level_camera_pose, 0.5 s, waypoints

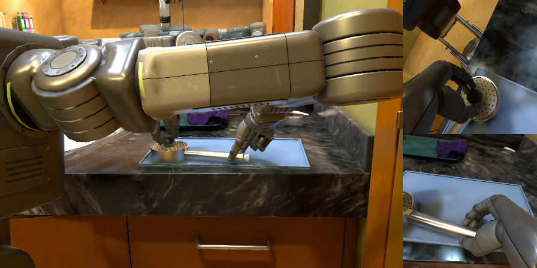R 70 293 850, -46 87 18, 36 0 93, 19, tips 17 27 124, 24 60 125, 7 62 125, -10 43 56, -22 42 51. L -91 261 899, 10 99 12, 63 -15 76, 27, tips 16 -24 124, 24 -68 126, 6 -64 125, -10 -43 56, -22 -42 51. Base. Camera 322, -1 27 96, 100 4 0
R518573462454587518536500593019t500500500i500500500m500500500r500500500l500500500 L477565475510599512563485576027t500500500i500500500m500500500r500500500l500500500 B500500500

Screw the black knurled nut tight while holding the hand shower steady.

R518573463454587518537500593004t501516496i499497499m499489495 L477565476496599515474484595036t499502500i500496500m500492501r500502506l500502505
